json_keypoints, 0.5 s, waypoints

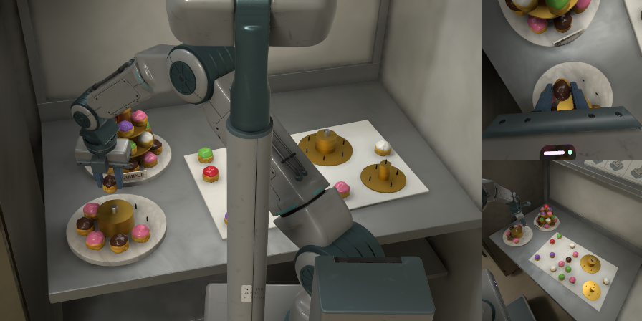R 481 447 87, 17 -2 -99, -9 -100 0, 32. Camera -719 163 1068, 79 0 -61, 0 -100 1
{"arm": {"points": [460.7, 449.8, 205.3, 483.6, 473.6, 86.9, 479.0, 421.4, 87.2]}}

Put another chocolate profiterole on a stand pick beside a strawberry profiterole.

{"arm": {"points": [461.1, 449.4, 189.2, 483.8, 471.4, 70.9, 479.5, 423.4, 71.0]}}
